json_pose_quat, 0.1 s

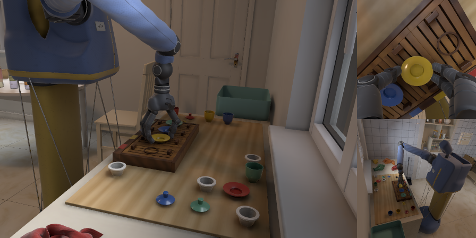R 520 -322 72, 0 -1 -100, -76 -65 1, 71, tips 0 -47 176, 15 46 178, -15 47 178. Base. Camera 761 -1348 475, -16 94 -30, 98 18 4
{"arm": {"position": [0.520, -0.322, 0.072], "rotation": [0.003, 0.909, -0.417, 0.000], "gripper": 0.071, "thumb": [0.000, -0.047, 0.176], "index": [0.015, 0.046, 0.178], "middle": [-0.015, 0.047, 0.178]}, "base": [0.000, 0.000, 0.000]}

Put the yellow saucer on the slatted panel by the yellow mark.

{"arm": {"position": [0.520, -0.322, 0.071], "gripper": 0.076, "thumb": [0.000, -0.050, 0.177], "index": [0.015, 0.049, 0.178], "middle": [-0.015, 0.050, 0.178]}}
